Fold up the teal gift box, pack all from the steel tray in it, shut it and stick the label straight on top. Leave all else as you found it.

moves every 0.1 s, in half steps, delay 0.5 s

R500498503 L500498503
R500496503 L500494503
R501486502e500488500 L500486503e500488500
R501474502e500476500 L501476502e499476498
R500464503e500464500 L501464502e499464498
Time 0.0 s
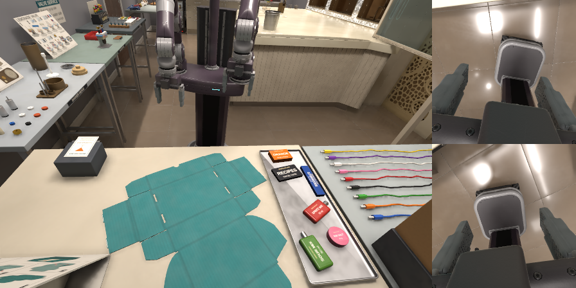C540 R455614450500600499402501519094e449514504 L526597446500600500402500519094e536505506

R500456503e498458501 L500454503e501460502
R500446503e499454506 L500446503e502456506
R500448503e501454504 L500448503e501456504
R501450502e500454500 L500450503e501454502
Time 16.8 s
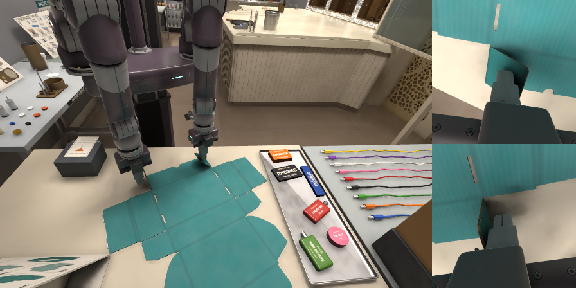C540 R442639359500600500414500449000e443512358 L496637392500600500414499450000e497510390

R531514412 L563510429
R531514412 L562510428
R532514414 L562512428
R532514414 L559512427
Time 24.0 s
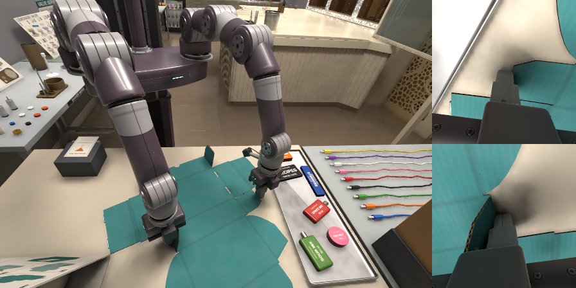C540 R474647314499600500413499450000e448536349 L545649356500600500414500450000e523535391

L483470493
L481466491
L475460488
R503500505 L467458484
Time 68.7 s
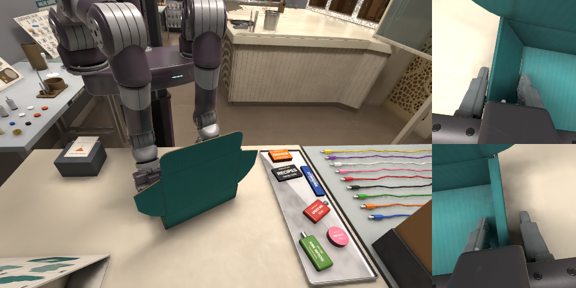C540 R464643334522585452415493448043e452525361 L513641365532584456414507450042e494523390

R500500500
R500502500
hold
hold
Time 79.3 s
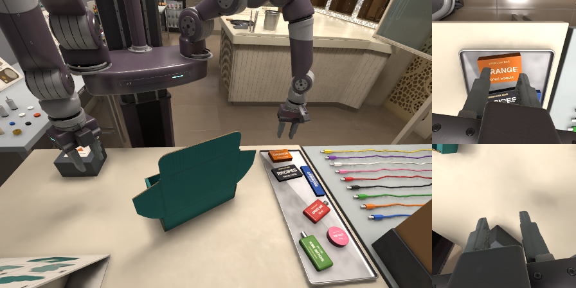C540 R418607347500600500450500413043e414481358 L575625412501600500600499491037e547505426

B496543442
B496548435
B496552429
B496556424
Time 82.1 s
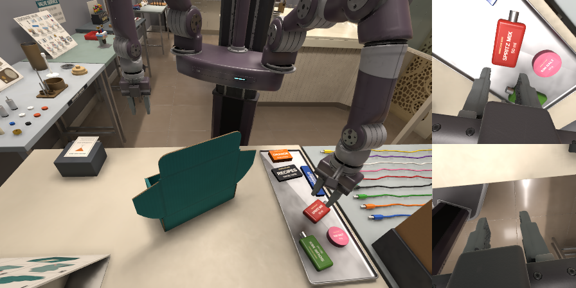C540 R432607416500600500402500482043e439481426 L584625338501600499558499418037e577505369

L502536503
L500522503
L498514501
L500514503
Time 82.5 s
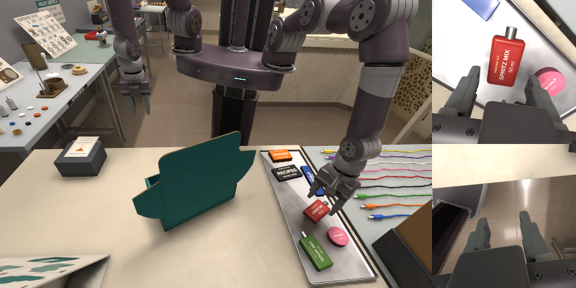C540 R432607416500600500402500482043e439481426 L589636340500600499558499418064e581513367

L501514502
L501514502
hold
hold
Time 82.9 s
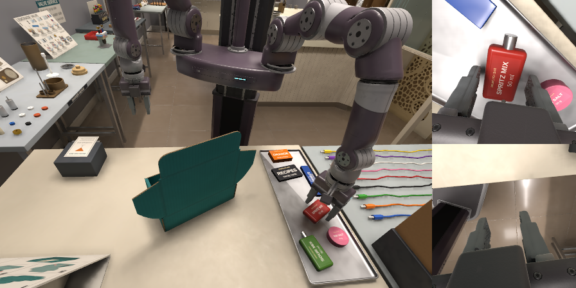C540 R432607416500600500402500482043e439481426 L590643340500600499558499418064e582520366

L498498501
hold
L500498503500502500460
L501498502500502500460
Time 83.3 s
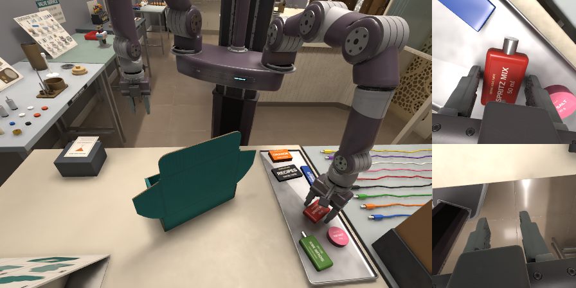C540 R432607416500600500402500482043e439481426 L590647340500600499558499418064e582524365

L501498502500500500460
L498498501500498500490
L498488504500500500490
L492448510500508500490
L483408524501520502500
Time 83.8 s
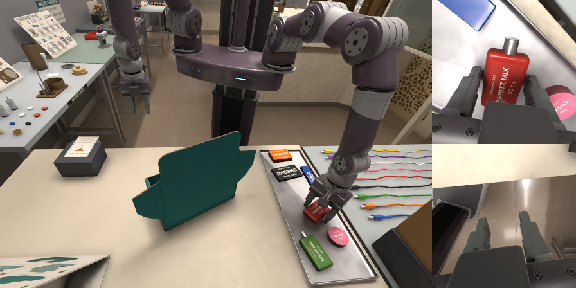C540 R432607416500600500402500482043e439481426 L590647340500600499557499418050e582524365

L462410558507542503500
L445438589513564505500
L437456602516574509500
L436462604519576509500
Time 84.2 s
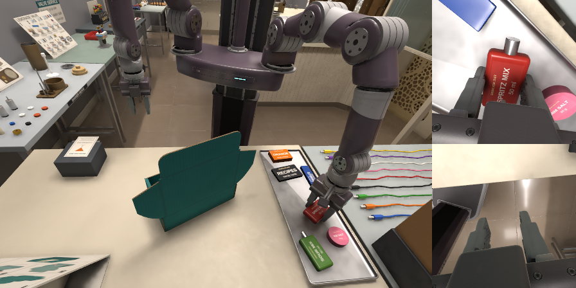C540 R432607416500600500402500482043e439481426 L589646341500600499557499418049e582523365

L430466603520576511500
L425470602520572511500
L416478600520566508500
L408486596521560505500
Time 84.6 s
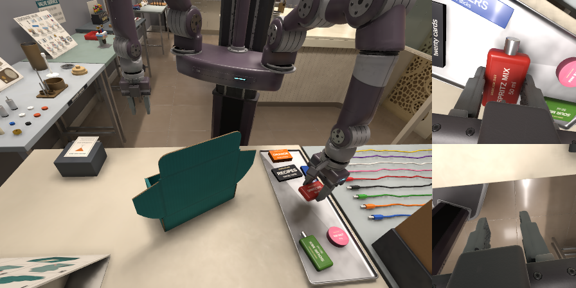C540 R432607416500600500402500482043e439481426 L582630351499600503531503405049e578506370

L403490588517556500500
L398494574512552499500
L391498532498544501500
L386502487488536504500
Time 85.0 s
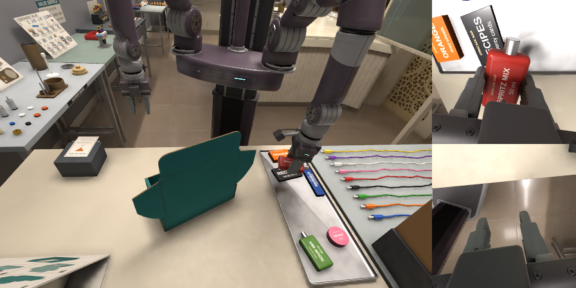C540 R432607416500600500402500482043e439481426 L570624370498599515482514403049e567497374

L391504449484528509500
L398504425484520511500
L404506416485516513500
L405506413485516513500
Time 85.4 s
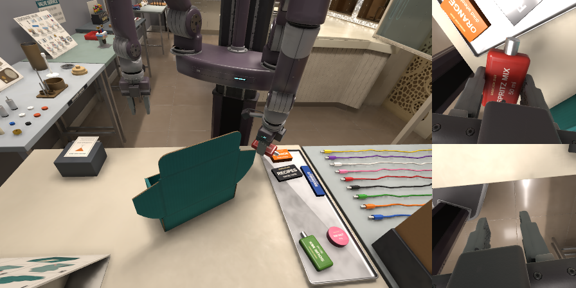C540 R432607416500600500402500482043e439481426 L547621390508596527439526425049e543496377

L403504414481516515500
L408504420480516514500
L441502451487510509500
hold
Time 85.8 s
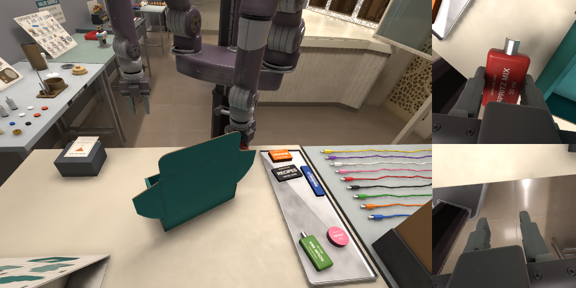C540 R432607416500600500402500482043e439481426 L527622384510598516425518437049e525496383

L499498498
hold
L503504500
L506534498
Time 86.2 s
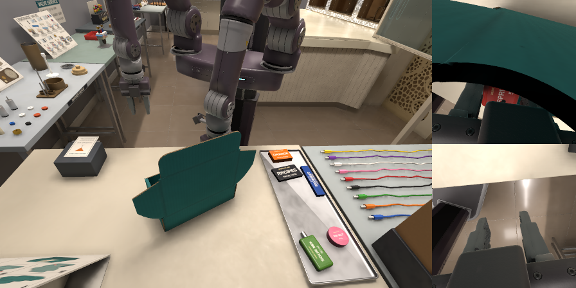C540 R432607416500600500402500482043e439481426 L504624363502600503416503446049e519501383

L509566499498502501500
L506582498498502501500
L504582499
L503564500
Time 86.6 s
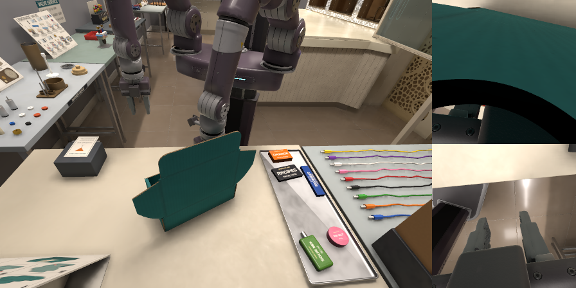C540 R432607416500600500402500482043e439481426 L501624361500600500415500447049e518502383

L501544502
L501526502
L500514500
L503506500
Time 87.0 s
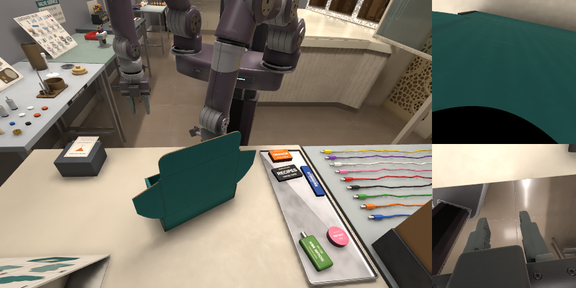C540 R432607416500600500402500482043e439481426 L502636361500600500415500448049e516512380

hold
hold
L500498500500500500500
hold
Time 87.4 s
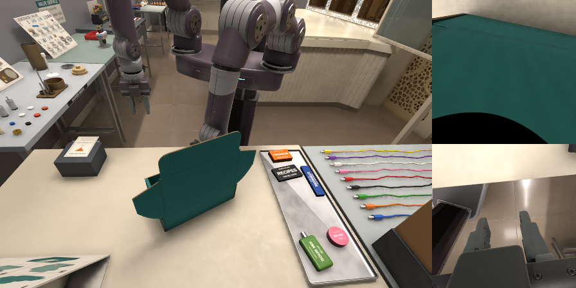C540 R432607416500600500402500482043e439481426 L502647360500600500415500448049e515522378

hold
hold
L504500502500500500510
L504500502500500500509
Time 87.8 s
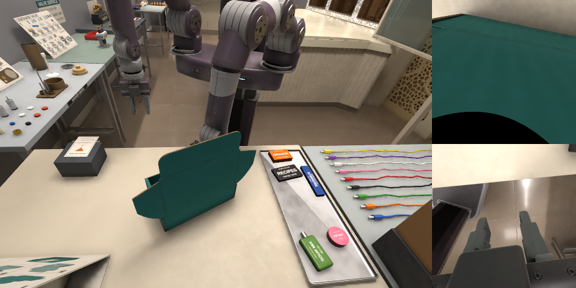C540 R432607416500600500402500482043e439481426 L502647360499600500415499448049e515523377

hold
hold
L501496502
L501476502
L501452502
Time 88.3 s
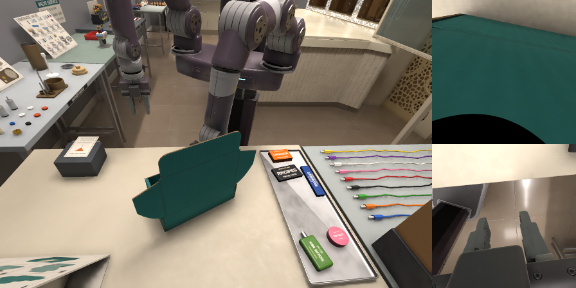C540 R432607416500600500402500482043e439481426 L502647360499600500415499448051e515523378

L502422503
L505400504
L519398513
L537412528502498499500
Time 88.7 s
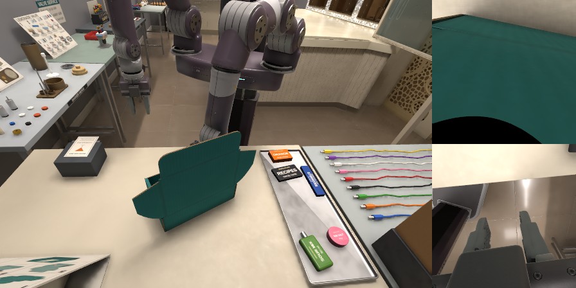C540 R432607416500600500402500482043e439481426 L503647360500600500415499448058e515523378

L563446549510498493500
L587480566518498487500
L598500573522498487500
L600502577522498490500
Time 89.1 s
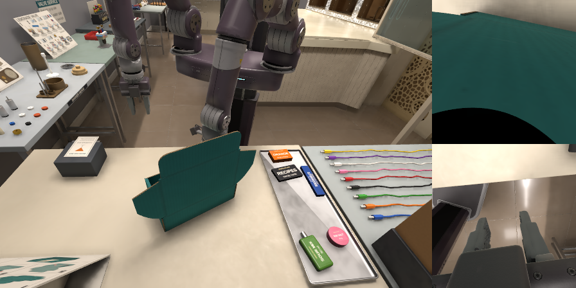C540 R432607416500600500402500482043e439481426 L503632361499600499415499448058e517509381

L602502575520496493500
L605502573520496493500
L610502550519494499500
L616502516515494507500
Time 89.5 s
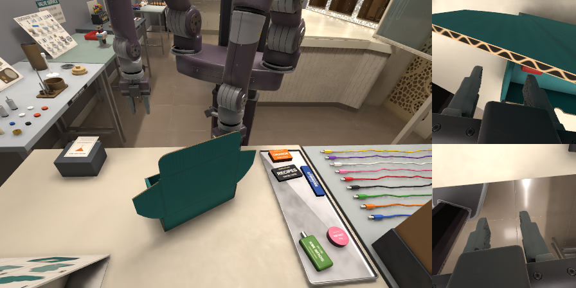C540 R432607416500600500402500482043e439481426 L517620372504600507415507447058e524496384

L612504475504492509500
L604506442491490509500
L594506422485490506500
L586504413481490501500
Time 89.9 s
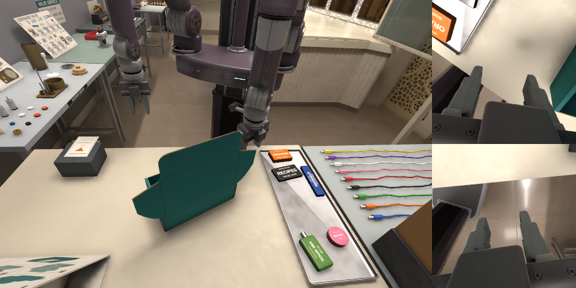C540 R432607416500600500402500482043e439481426 L536620385508598520417517447058e535494381

L576504406479492498500
L567506397481492497500
L559506393479492495500
L557506389479490495500
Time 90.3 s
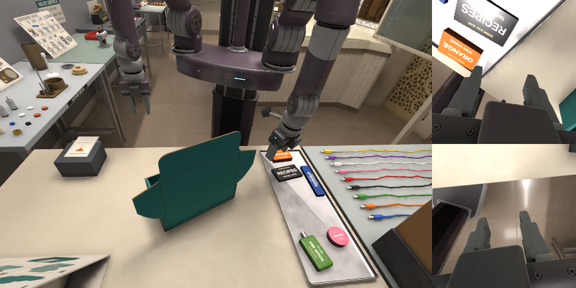C540 R432607416500600500402500482043e439481425 L561621379498598521420511441058e559495376

L557504389487490495500
L558504391493492497500
L556506392496492498500
L553506395497492500500
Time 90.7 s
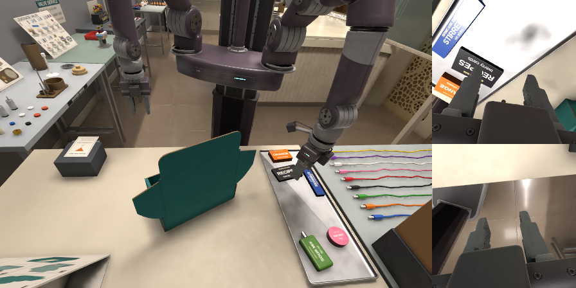C540 R432607416500600500402500482043e439481426 L577623359497600508424503435058e573498374

L537502428499494498500
L517500471
hold
hold
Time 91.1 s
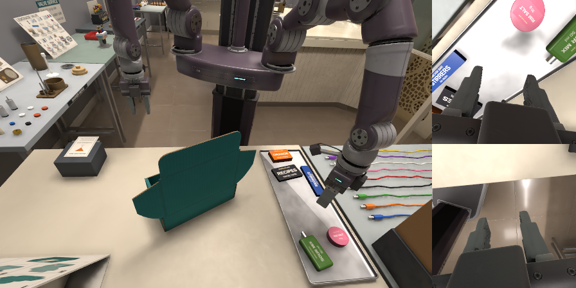C540 R432607416500600500402500482043e439481426 L589624335499600501428500430058e579505370

hold
hold
L505530489498500501512
L510562483
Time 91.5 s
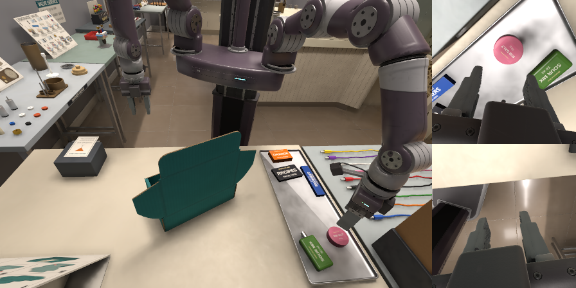C540 R433607416499600500402500482043e439481426 L595625323499600501431500428058e582515366

L510576486
L508572490499498498500
L502552496
L500528500
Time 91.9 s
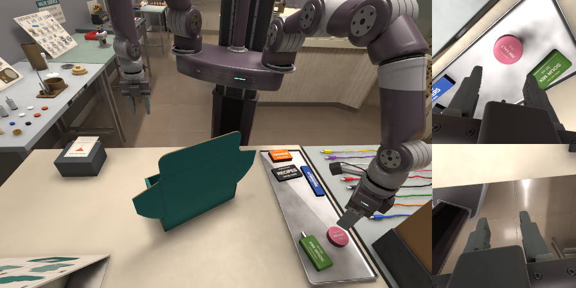C540 R432607416500600500402500482043e439481426 L595626322500600500431500428058e582515367

L500514503
L500512503
L500514503
L500514500
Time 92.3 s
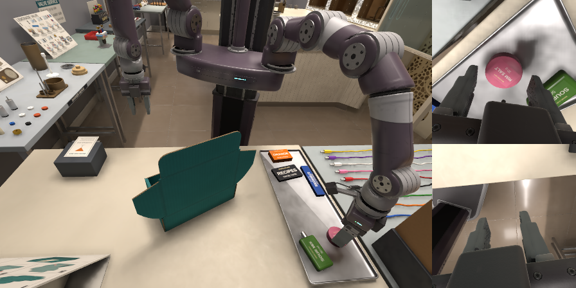C540 R433607416500600500402500482043e439481426 L597641319499600501431500427070e583530364

L500508500
hold
hold
hold
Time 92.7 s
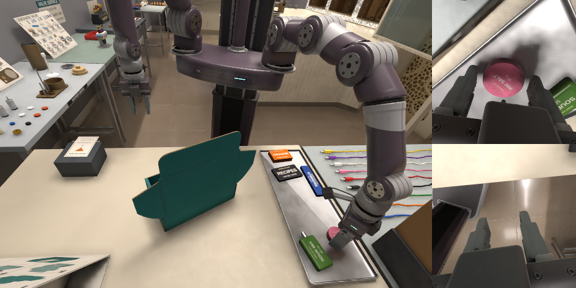C540 R432607416500600500402500482043e439481426 L597645319500600500431500427070e583535364

hold
L500498503500500500460
L500498503500500500460
L500498503500500500460
L500498503500500500490
L496470508500502500490
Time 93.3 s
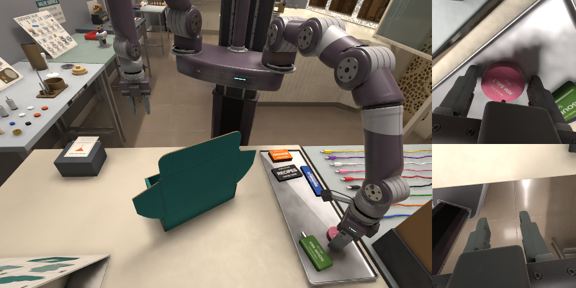C540 R432607416500600500402500482043e439481426 L597647319500600500431500427070e583537364

L490422521500502500490
L476406549500504500500
L456432587500506500500
L443458611503508500500
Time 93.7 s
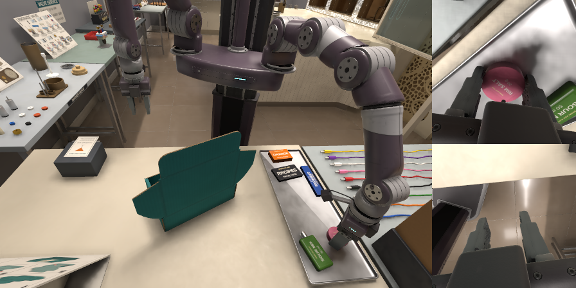C540 R432607416500600500402500482043e439481426 L597647319500600500431500427054e583537364

L440468617506508501500
L440472620510508503500
L440474620515510504500
Re501500502 L439474618519510503500e468456513
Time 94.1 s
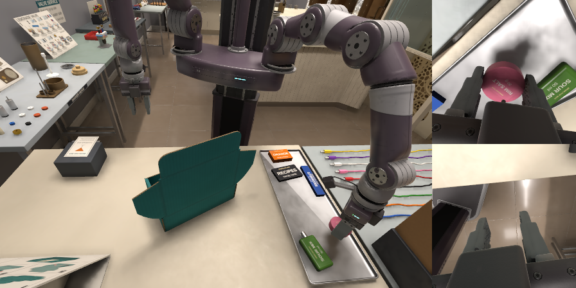C540 R433607416500600500402500482043e439481426 L595635324500600499430499428054e582522365

L435474616522508504500
L427476612521508502500
L417482604522510500500
L404488594518512495500
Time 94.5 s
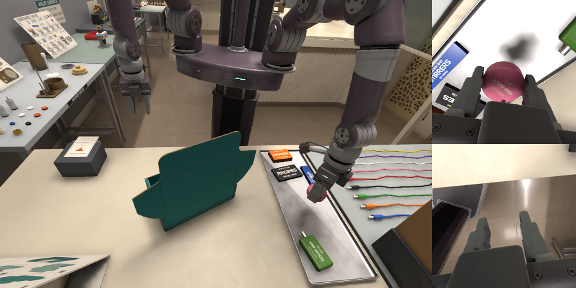C540 R432607416500600500402500482043e439481426 L582628347500600501426501433054e577505371

L394492582516510491500
L386496550508510490500
L380498506493508493500
L381502466483506500500
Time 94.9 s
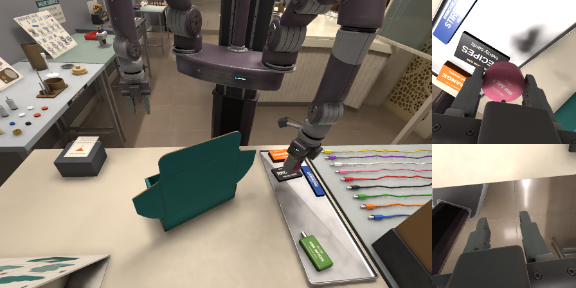C540 R432607416500600500402500482043e439481426 L568622371499599515422508438054e568496375

L387504443482504505500
L390504430481502508500
L391504425482502510500
L390502423482502513500
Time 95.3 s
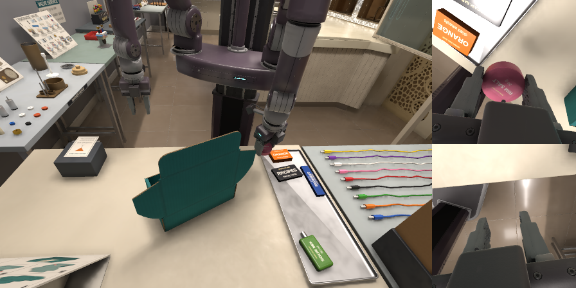C540 R432607416500600500402500482043e439481426 L546621387507597524418520446054e543495378

L391502425482502513500
L391504425487502509500
L390504423493502507500
L414500440
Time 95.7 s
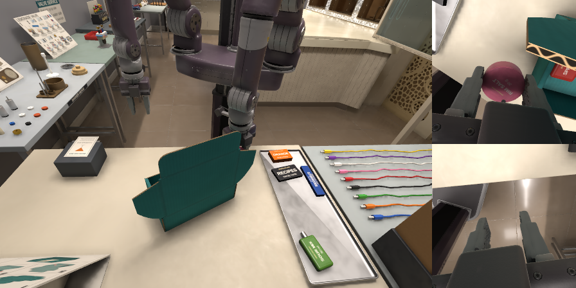C540 R432607416500600500402500482043e439481426 L522622376508599512416513447054e526497383

L459498473
L491498494
L501498502
hold
